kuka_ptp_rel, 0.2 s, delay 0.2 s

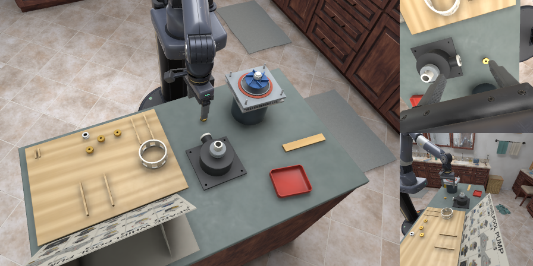R joints 12 39 73 0 67 71, 557 -107 1046, 1 -1 -100, -99 -13 0, 85. Torso joints 570. Base. Camera 1113 -317 1782, -51 21 -83, 33 94 3

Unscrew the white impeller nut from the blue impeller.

PTP_REL {A1 -5.93, A2 -3.28, A3 1.42, A4 -0.02, A5 1.82, A6 22.86}
GRIP(77.9)
